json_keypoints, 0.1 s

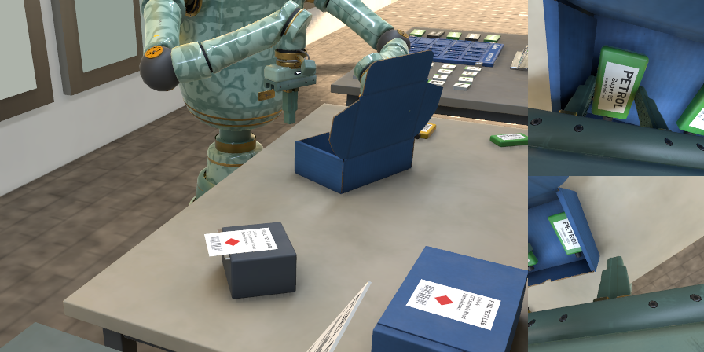R 446 -168 167, 0 0 -100, -3 -100 0, 0. L 477 88 32, 0 11 -99, 0 -99 -11, 55. Base. Camera 1435 -1025 589, -72 57 -40, 62 78 0
{"right": {"points": [446.0, -167.8, 287.1, 446.1, -158.0, 167.0, 445.5, -178.0, 167.1]}, "left": {"points": [477.6, 74.5, 151.7, 477.2, 50.1, 28.3, 477.2, 125.1, 36.6]}, "base": [0.0, 0.0, 0.000]}

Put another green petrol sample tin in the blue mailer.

{"right": {"points": [446.1, -167.7, 286.9, 446.2, -157.8, 166.9, 445.6, -178.1, 166.9]}, "left": {"points": [477.3, 75.1, 144.2, 476.9, 45.7, 20.3, 476.9, 130.7, 29.6]}, "base": [0.1, 0.1, 0.000]}
